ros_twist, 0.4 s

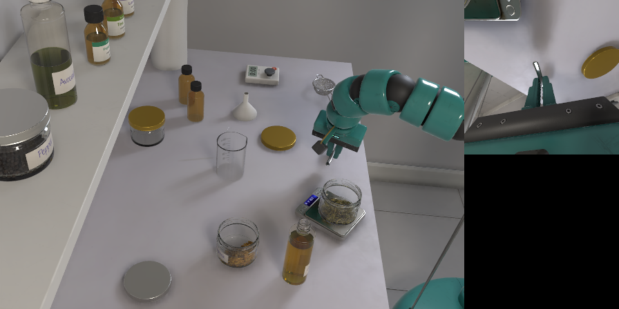R 332 -438 813, -28 -22 -93, 42 -90 9, 6. Camera 1225 169 1665, -52 -56 -64, -76 64 5

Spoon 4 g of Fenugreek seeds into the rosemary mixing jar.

twist: {linear: {x: 0.180, y: 0.017, z: 0.050}, angular: {x: -0.17, y: -0.36, z: -0.99}}
gripper: {position: 0.000}
